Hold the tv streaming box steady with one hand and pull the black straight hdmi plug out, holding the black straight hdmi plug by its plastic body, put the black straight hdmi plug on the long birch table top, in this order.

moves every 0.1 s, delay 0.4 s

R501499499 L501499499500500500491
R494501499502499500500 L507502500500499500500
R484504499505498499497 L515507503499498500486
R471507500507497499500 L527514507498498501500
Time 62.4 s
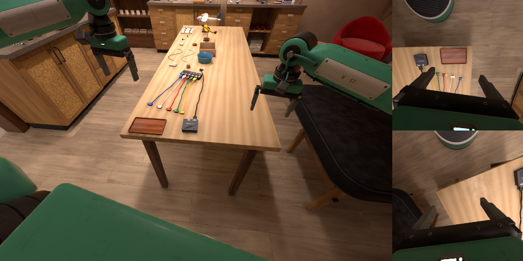C548 R568590357500600499405500532110e627547288 L431566379500600499405501531110e366525314

R459510501509497499500 L538521510497497501491
R453512502510496498500 L543525512497496501500e535491530
R452513502510496498500 L544526512497496500490e538493530
R452513501509496499500 L544525512497496500500e539497529
R452513501509496499497 L544526511497496500491e541502529
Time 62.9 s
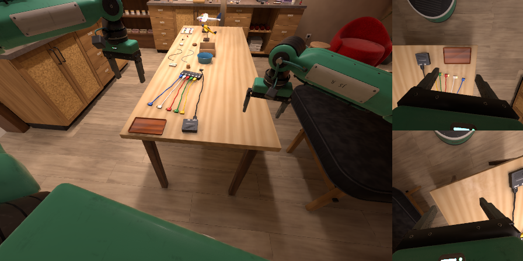C548 R555593358502600509404499528107e623549292 L442572383500600496404501527082e374522322

R452513502510496498500 L544526511498496500500e542505528
R452514502510496498500 L543527511498496500491e543508526
R452514503510496499500 L543528511498496500500e545510525
R453515504510496499497 L543529511497496500490
R453515505510496499500 L542529510497496500500
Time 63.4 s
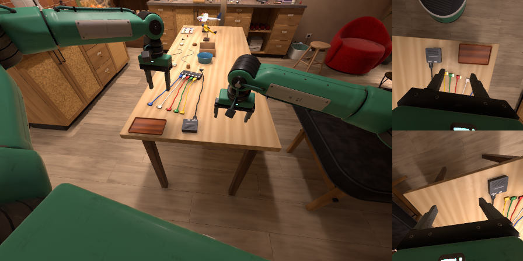C548 R526602360505596529402499520104e608551302 L468589390499599489402501519054e395521337

R454518506510496499500 L541531509498497501500
R460518507510496498500 L536531507498497501500
R467518508510496498500 L529529504498496500500e535519511
R477516509510496499500 L520524502498496500500
R488513509508497499500 L511519499498497500500
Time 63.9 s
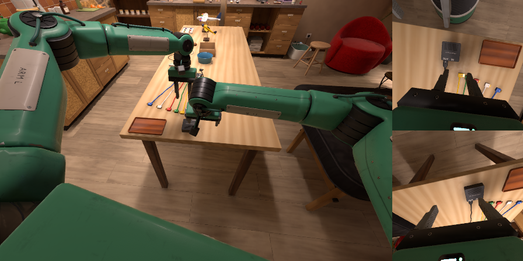C548 R503610363505590544401499513101e587555310 L489604396498599483401500513044e419529348

R496508506505498499500 L505512498
R499503502 L502504498
hold
hold
hold
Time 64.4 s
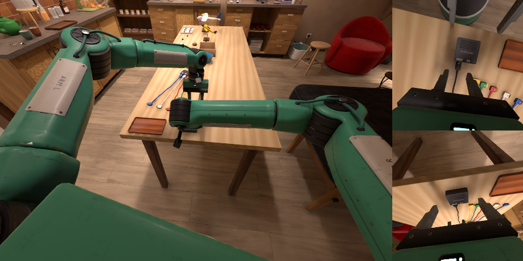C548 R491618368504582557400500507101e577558313 L498616397499598479400500507044e430536351

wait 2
R501498498 L500498498
hold
L501498498
R501499499
hold
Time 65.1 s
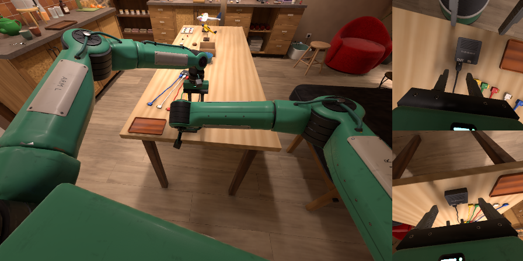C548 R491618368504582557400500507101e577558313 L498616397499598479400500507044e430536351

R501501501 L500501499
R502508507 L498510497
R504516514500501501495 L497519496
R503521518 L498525495e505512503
R503522517500501500490 L499525494500499500497
R502518513 L500520494
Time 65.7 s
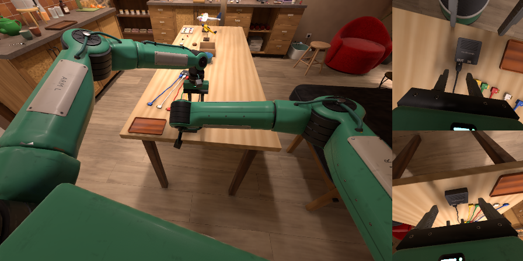C548 R492621371504582557400500507101e577559313 L498619396499598479400500507044e429537352

R502514509501500500486 L500515495500500500496
R501508506 L500510496
R501504503 L501505498
R500501500
L500499498
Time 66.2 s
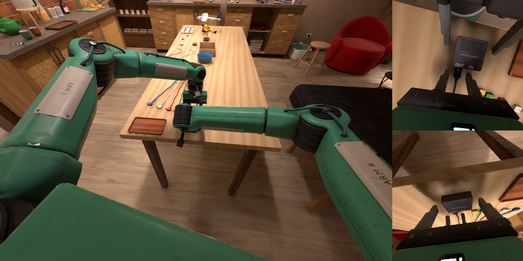C548 R493631378505582557400500509087e574565312 L497630394499598479400500507038e430542352

hold
R501499499500500500479 L500499499500500500493
hold
hold
hold
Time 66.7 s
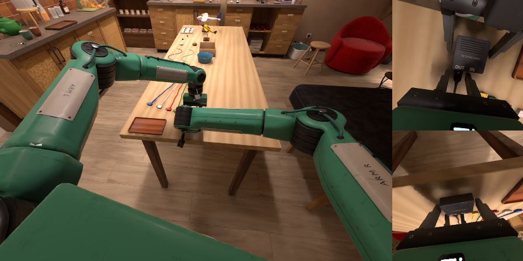C548 R493632379505582557400500508084e573566312 L497632394499598479400500507038e430543352

L501499498501500501469
R501501499
R501502499 L501498499500500500500
hold
hold
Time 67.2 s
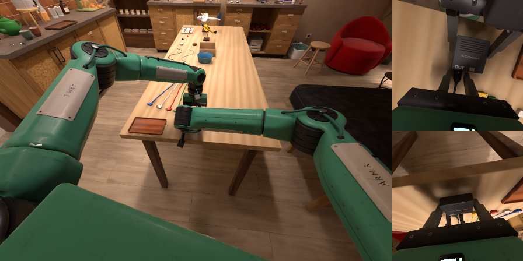C548 R493632379505582557400500508074e573566312 L497632394498598479400500507019e430543352

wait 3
L501498499
hold
hold
L501498501
L501498504
L502498508
L501498511
L501498514
L501498516
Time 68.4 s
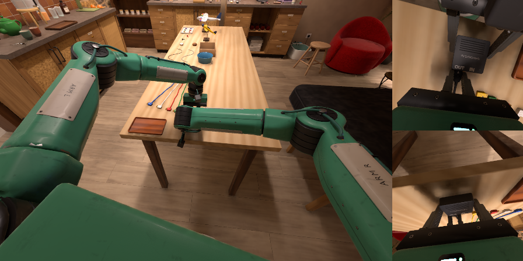C548 R493632380505582558400500508074e573566313 L497632395498598479400500507019e431544353

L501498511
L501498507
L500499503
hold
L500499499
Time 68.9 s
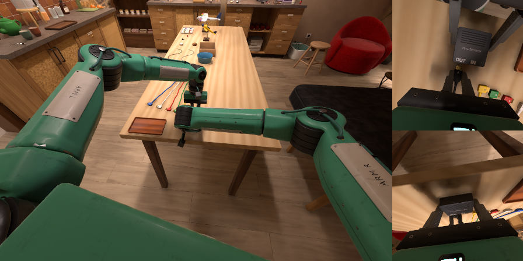C548 R493632380505581558400500509074e573566312 L498632401498598479400500507019e434546353

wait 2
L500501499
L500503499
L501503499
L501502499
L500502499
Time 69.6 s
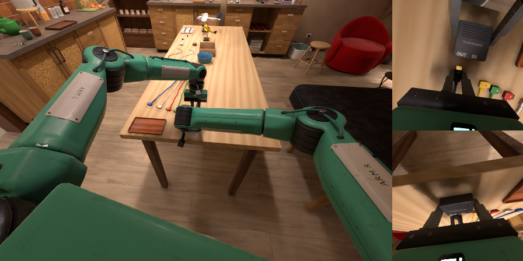C548 R493632380505581558400500509074e573566312 L498632402498598479400500507019e435547353

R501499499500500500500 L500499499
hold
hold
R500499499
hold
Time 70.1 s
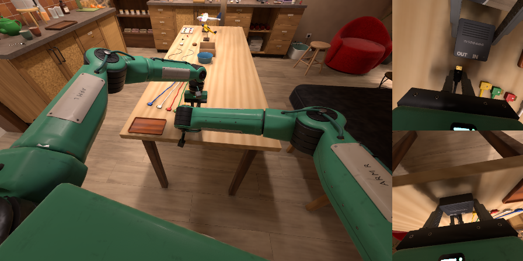C548 R493632380505581558400500509074e573566313 L498633402498598479400500507019e435548353

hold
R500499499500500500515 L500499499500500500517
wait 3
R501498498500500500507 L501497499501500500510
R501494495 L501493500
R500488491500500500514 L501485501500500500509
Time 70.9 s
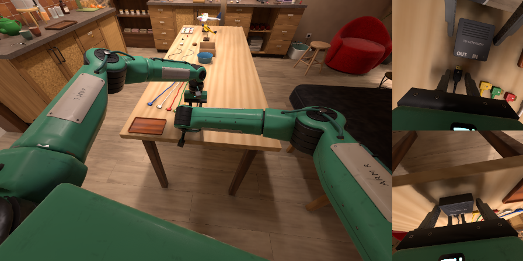C548 R493633380505582558400500509089e573566312 L498633402499598479400500507036e435548353

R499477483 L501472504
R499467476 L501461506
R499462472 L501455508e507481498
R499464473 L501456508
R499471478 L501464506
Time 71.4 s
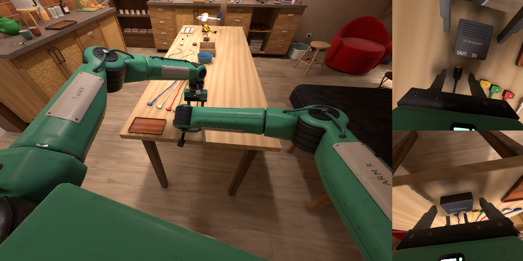C548 R493627376505582558400500509110e575563312 L498627403499598479400500507055e435545353

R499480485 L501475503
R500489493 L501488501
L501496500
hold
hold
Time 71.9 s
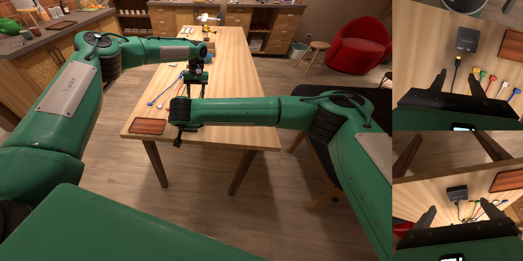C548 R492611364505581558400500508110e578553313 L498607408499598479400500507055e436536352

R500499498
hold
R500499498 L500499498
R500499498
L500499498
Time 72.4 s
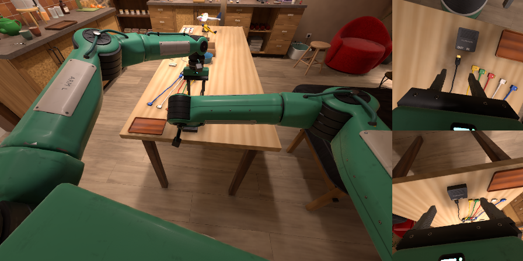C548 R492610364505582558400500509110e578553312 L498606408499598479400500507055e436536352

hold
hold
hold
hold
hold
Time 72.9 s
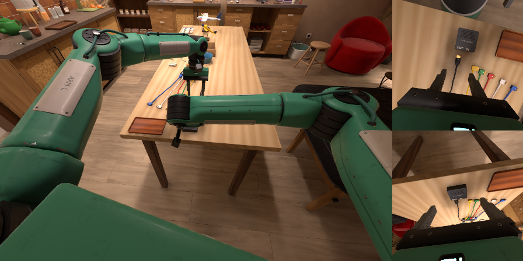C548 R492610364505582558400500509110e578553312 L498607408499598479400500507055e436536352

hold
hold
hold
hold
hold
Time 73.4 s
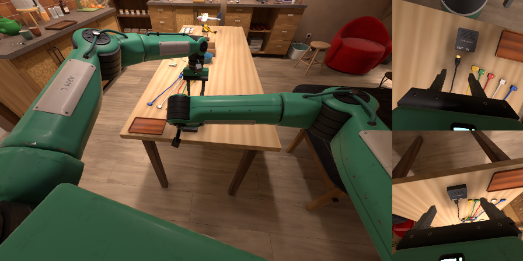C548 R492610364505582558400500509110e578553312 L498607408499598479400500507055e436536352

done
